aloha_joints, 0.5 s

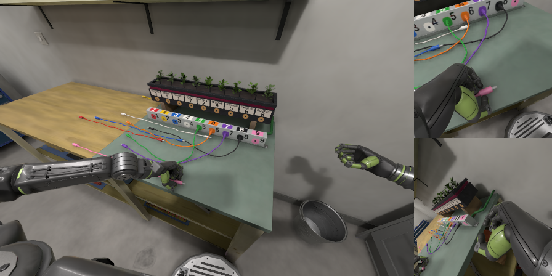R joints 30 61 -21 64 142 -67 -4, 516 -383 116, -3 98 -21, 100 2 -1, 8, tips 17 30 106, 18 64 107, 6 44 74, -10 40 66, -22 39 60. L joints 64 77 -88 132 56 -39 65, 361 184 -4, -16 -41 -90, -98 17 9, 8, tips 17 -30 107, 18 -62 105, 6 -43 74, -10 -40 66, -22 -40 59. Torso joints 390. Base. Camera 102 15 505, 72 15 -68, 20 -98 0
[1.120, 1.349, -1.543, 2.301, 0.971, -0.673, 1.129, 0.08, 0.017, -0.030, 0.107, 0.018, -0.062, 0.105, 0.006, -0.043, 0.074, -0.010, -0.040, 0.066, -0.022, -0.040, 0.059, 0.521, 1.067, -0.370, 1.112, 2.483, -1.177, -0.066, 0.09, 0.017, 0.030, 0.106, 0.018, 0.064, 0.107, 0.006, 0.044, 0.074, -0.010, 0.040, 0.066, -0.022, 0.039, 0.060, 0.390, 0.000, 0.000, 0.000]

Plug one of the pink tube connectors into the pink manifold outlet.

[1.120, 1.349, -1.546, 2.300, 0.985, -0.682, 1.123, 0.01, 0.017, -0.034, 0.106, 0.018, -0.059, 0.108, 0.006, -0.043, 0.074, -0.010, -0.040, 0.066, -0.022, -0.040, 0.059, 0.521, 1.067, -0.370, 1.113, 2.483, -1.176, -0.065, 0.09, 0.017, 0.029, 0.107, 0.017, 0.064, 0.107, 0.006, 0.044, 0.075, -0.010, 0.041, 0.066, -0.021, 0.039, 0.060, 0.389, 0.000, 0.000, 0.000]
